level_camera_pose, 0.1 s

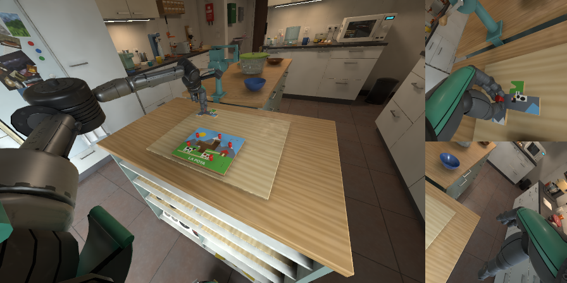R 314 -80 290, 0 100 0, 51 0 86, 96, tips 15 -12 123, 21 106 124, 4 106 125, -13 107 122, -28 104 102. L -71 299 630, 0 100 0, -5 0 -100, 6, tips 15 -35 125, 24 -56 126, 7 -56 125, -10 -41 58, -21 -40 53. Base. Head 31 30. Camera 380, -6 63 78, 100 9 0
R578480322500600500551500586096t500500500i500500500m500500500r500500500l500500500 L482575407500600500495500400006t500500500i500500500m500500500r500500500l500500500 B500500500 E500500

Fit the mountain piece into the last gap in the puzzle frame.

L483573401500600500457500410000t502490496i498506498m499504498r500499498l500499499
